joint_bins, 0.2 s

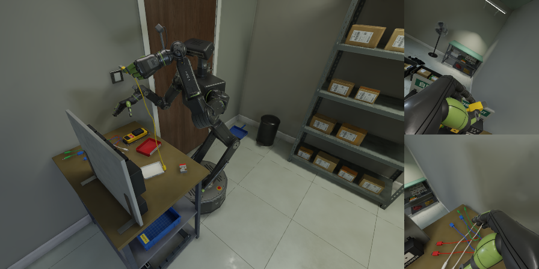R joints 15 31 -3 129 24 -79 82, 511 -230 206, 50 59 -63, 76 -65 -1, 96, tips 15 -12 123, 21 106 124, 4 106 125, -13 107 122, -28 104 102. L joints 102 38 -36 99 57 -96 107, 522 176 633, 57 -71 -40, -78 -63 0, 4, tips 17 -34 124, 15 -61 125, 7 -45 63, -10 -43 56, -22 -42 51. Torso joints 421. Base. Camera 728 1006 909, -47 -65 -60, -82 57 3

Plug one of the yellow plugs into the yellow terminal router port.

127 128 128 128 128 128 128 255 128 128 128 128 128 128 128 128 128 128 128 128 128 128 128 116 113 152 129 111 112 117 0 128 128 128 128 128 128 128 128 128 128 128 128 128 128 128 129 128 128 128
